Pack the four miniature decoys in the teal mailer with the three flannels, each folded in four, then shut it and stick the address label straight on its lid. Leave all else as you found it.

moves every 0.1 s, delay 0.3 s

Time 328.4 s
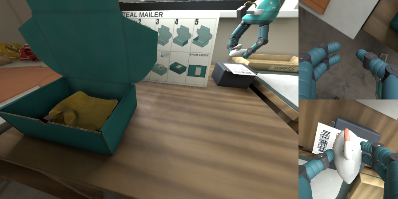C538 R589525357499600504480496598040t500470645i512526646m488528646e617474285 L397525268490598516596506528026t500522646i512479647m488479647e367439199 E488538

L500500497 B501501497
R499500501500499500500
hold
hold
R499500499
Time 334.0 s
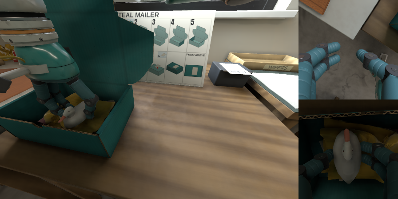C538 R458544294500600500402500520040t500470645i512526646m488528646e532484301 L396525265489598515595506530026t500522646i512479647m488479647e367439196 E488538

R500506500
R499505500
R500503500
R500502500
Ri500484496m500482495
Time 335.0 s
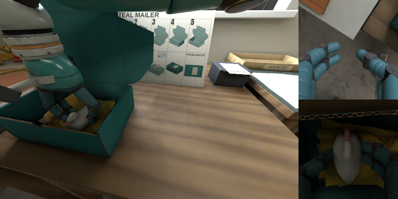C538 R458548294500600500402500520040t500470645i512526646m488528646e532486300 L396525265489598515595506530026t500522646i512479647m488479647e367439196 E488538

Rt500496500i500507500m500505500
Rt500494500i500509500m500507500
Rt500493501i500509500m500507500
Rt500496500i500505500m500504500
Rt500499500i500502500
hold
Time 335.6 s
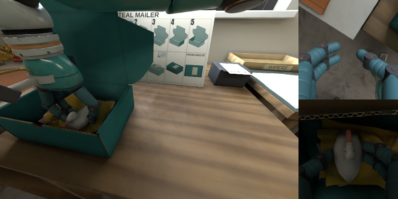C538 R458548294500600500402500520047t500467645i512531646m488531647e532486300 L396525265489598515595506530026t500522646i512479647m488479647e367439196 E488538

hold
hold
R500492500
R500482500e500488505
R500471500e500482506
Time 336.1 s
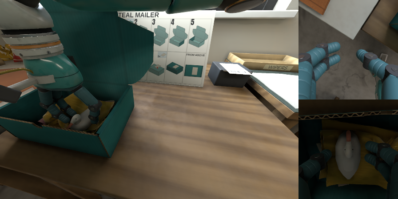C538 R458548294500600500402500520055t500464645i512535646m488535647e532486300 L396525265489598515595506530026t500522646i512479647m488479647e367439196 E488538

R502466500t500499500i500501500m500501500e501481506
R508465499
R517471497
R526480496
R533488495
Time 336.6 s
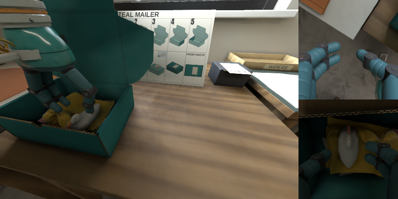C538 R458537295500600500402500520055t500463645i512535646m488535647e532479302 L396525265489598515595506530026t500522646i512479647m488479647e367439196 E488538

R536493494
R537495494t500497500i500503500m500503500
R537496496500498500500
R538497497500497500500
R538498499500495499500
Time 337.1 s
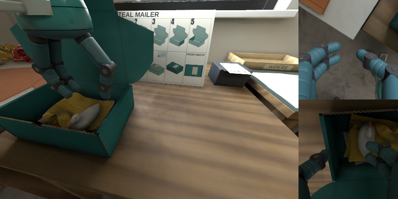C538 R472526292500600500402500520056t500463645i512536646m488536647e545476307 L396525265489598515595506530026t500522646i512479647m488479647e367439196 E488538

R537498500499493499500
R537499502499491499500
R537500503500490500500
R538500503500489500500
R536499505500489499500
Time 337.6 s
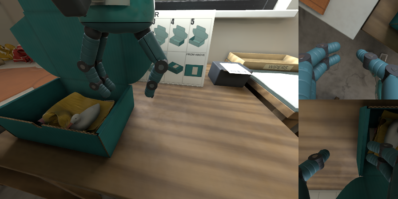C538 R492525291500600500401500513062t500460645i512539646m488538647e564476308 L396525265489598515595506530026t500522646i512479647m488479647e367439196 E488538

R533499511499488499500
R528500517499486500500
R521501521500485500500e526490492
R514500525500485500500
R508500528500484500500
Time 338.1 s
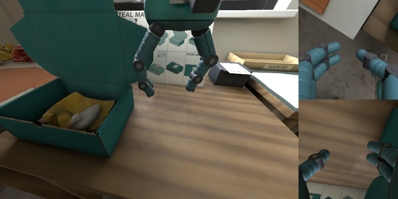C538 R512524294500600500400500493062t500460645i512539646m488539647e585474305 L396525265489598515595506530026t500522646i512479647m488479647e367439196 E488538

R505500530500484500500
R504500532500484500500
R503500532501484500500
R502500531501485500500
R502500530500485500500
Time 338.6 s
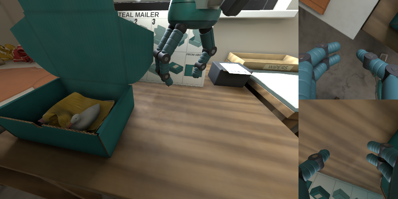C538 R519525307500600500407500464062t500460645i512539646m488539647e594471302 L396525265489598515595506530026t500522646i512479647m488479647e367439196 E488538

R503501529500486500500
R503501526501487500500
R502500519501490500500
R501500513500493500500
R500500506
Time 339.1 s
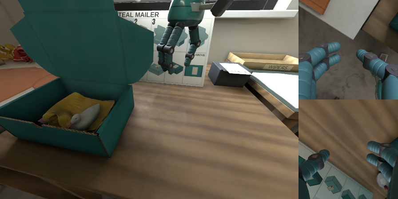C538 R521525324500600499420500440062t500460645i512539646m488539647e593470302 L396525265489598515595506530026t500522646i512479647m488479647e367439196 E488538

hold
R500500500501500500500
hold
R499500500
R493501502500498501500
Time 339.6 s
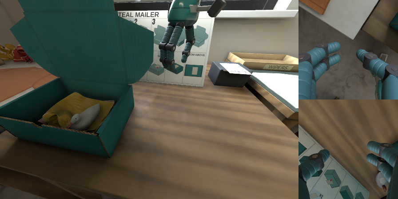C538 R522525330500600499427500432062t500460645i512539646m488539647e591469303 L396525265489598515595506530026t500522646i512479647m488479647e367439196 E488538

R486502506501496502500
R479503509501494503500
R473503511502493503500
R470503512502492503500
R470504512502492503500
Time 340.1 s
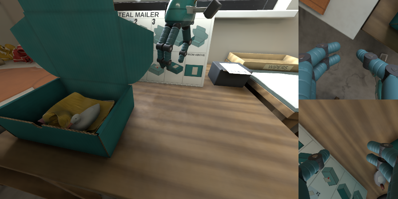C538 R519525331499600501429500430062t500460645i512539646m488539647e589470304 L396525265489598515595506530026t500522646i512479647m488479647e367439196 E488538

R471505510502493503500
R470506509502494503500
R470508507501495503500
R470509506501496503500e475502503
R469509505501497503500
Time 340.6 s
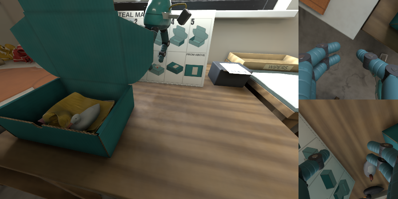C538 R504528337493600503439498420062t500460645i512539646m488539647e577473307 L396525265489598515595506530026t500522646i512479647m488479647e367439196 E488538

R470508504501498502500
R472509503501498502500
R475508504501498502500
R482506503501498502500
R488504502
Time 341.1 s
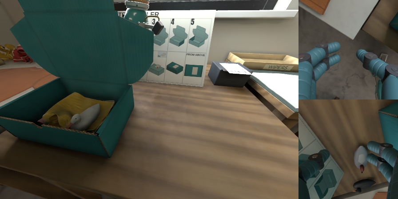C538 R487532340489599504445497416062t500460645i512539646m488539647e562475308 L396525265489598515595506530026t500522646i512479647m488479647e367439196 E488538

R494502501
hold
hold
R496502500t500499500i500501500m500501500
R492505501500499500500
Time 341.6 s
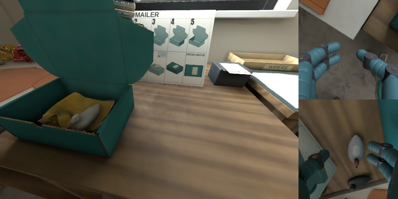C538 R479535342486599504448497415062t500460645i512539646m488539647e554476308 L396525265489598515595506530026t500522646i512479647m488479647e367439196 E488538

R488508502
R486509503500499501500m500501500
R483510502
R483510503500499501500
R484511503
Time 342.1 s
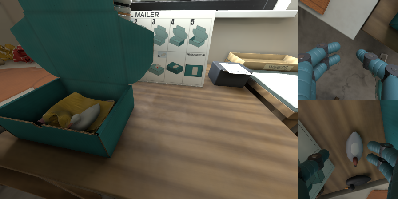C538 R475537342486599504448496414063t500459645i512539646m488539647e551477307 L396525265489598515595506530026t500522646i512479647m488479647e367439196 E488538

R485512503501499501500
R487513502
R489515502500499500500
R492517503
R494518503
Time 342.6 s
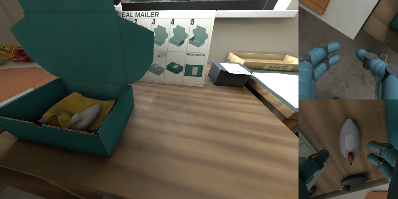C538 R466543344484599504450496413063t500459645i512539646m488540646e541480305 L396525265489598515595506530026t500522646i512479647m488479647e367439196 E488538

R496517502
R496515501
R498511501
R498508501
hold
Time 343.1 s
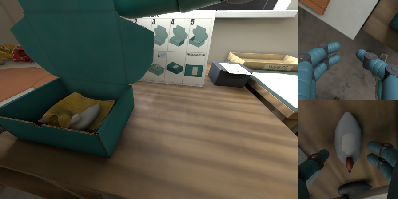C538 R463552345485599504451496413063t500459645i512539646m488540646e533483302 L396525265489598515595506530026t500522646i512479647m488479647e367439196 E488538

hold
hold
R500500500500500501500t500505500i500495500m500495500
hold
Rm500495500
Rt500505500i500495500m500495500
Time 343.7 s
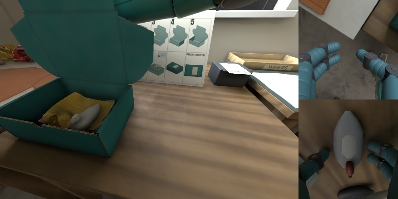C538 R462555345485599504451496413063t500459645i512539646m488540646e531485300 L396525265489598515595506530026t500522646i512479647m488479647e367439196 E488538

Rt500505500i500495500m500495500
Ri500495500m500495500
Rt500505500i500495500m500495500
Rt500505500i500495500m500495500
Ri500495500m500495500
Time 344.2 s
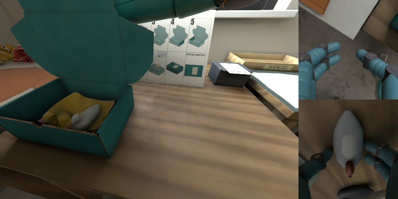C538 R462555345484599504451496413051t500466645i512533646m488533647e532485301 L396525265489598515595506530026t500522646i512479647m488479647e367439196 E488538

Rt500499500i500501500m500495500
Ri500501500m500499500
Rt500509498i500494499m500495499
Rt500518495i500487497m500489497
Rt500524492i500482495m500484495
Rt500522493m500484495
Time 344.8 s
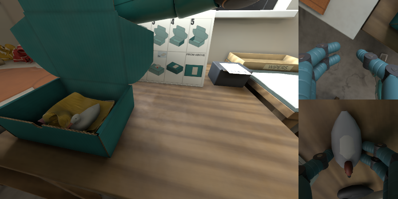C538 R462555345484599504451496413044t500468646i512530647m488527647e532485301 L396525265489598515595506530026t500522646i512479647m488479647e367439196 E488538

Ri500481495m500483495
hold
Rm500484496
hold
hold
R500500500
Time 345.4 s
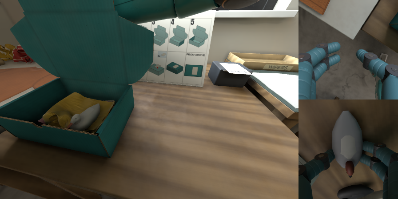C538 R462555345484599504451495413039t500471645i512529647m488525646e532485301 L396525265489598515595506530026t500522646i512479647m488479647e367439196 E488538

R500498500
R500497500
R500496500
R500495500
R500494500
R501494500
R502493500
